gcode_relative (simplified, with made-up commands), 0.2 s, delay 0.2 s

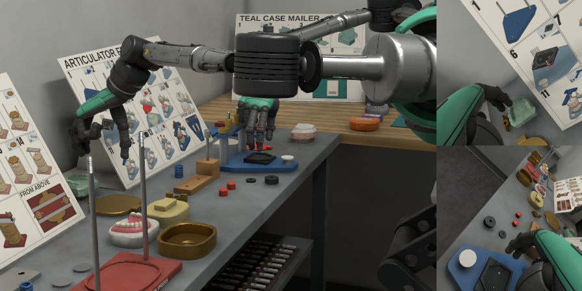R 461 -85 63, 6 -1 -100, 3 100 0, 69, tips 15 5 124, 24 88 126, 6 88 126, -10 42 61, -22 40 55. L 680 229 102, -1 0 -100, -100 0 1, 75, tips 15 -2 124, 24 -92 125, 6 -92 125, -10 -40 66, -22 -40 59. Base. Camera -33 1378 479, 37 -89 -27, -93 -38 -1

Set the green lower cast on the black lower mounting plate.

T1 G91 G1 X6.6 Y-38.3 Z13.5 A-0.3 B0.3 C-9.6 S68.4
T1 M100 (thumb) 0.3 1.7 0.0
T1 M100 (ring) 0.0 0.1 1.4
T2 G91 G1 X17.4 Y0.3 Z-8.8 A0.0 B0.0 C0.0 S74.9
